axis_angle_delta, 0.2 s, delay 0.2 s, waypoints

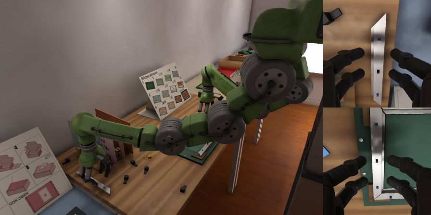R 424 -238 76, 0 3 -100, -2 100 3, 30, tips 19 -23 146, 18 23 147, -18 23 146, -18 -23 146. L 584 422 53, 0 -4 -100, 0 100 -4, 37, tips 18 27 146, 18 -27 146, -18 -28 146, -18 27 146. Base. Camera -10 782 668, 53 -72 -44, -82 -58 -3

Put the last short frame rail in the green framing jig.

right position: 0.1 0.0 0.1; rotation: 0.71 -0.21 -0.67 0.9; gripper: 3.0; thumb: 0.0 0.1 0.0; index: 0.0 0.1 0.0; middle: 0.0 0.0 0.0; ring: 0.0 0.0 0.0
left position: -0.1 0.2 -3.0; rotation: -0.03 -0.86 -0.51 0.2; gripper: 2.6; thumb: 0.0 -0.6 0.1; index: 0.0 0.7 0.1; middle: 0.0 0.7 0.1; ring: 0.0 -0.7 0.1
base: 0.0 0.0 0.0
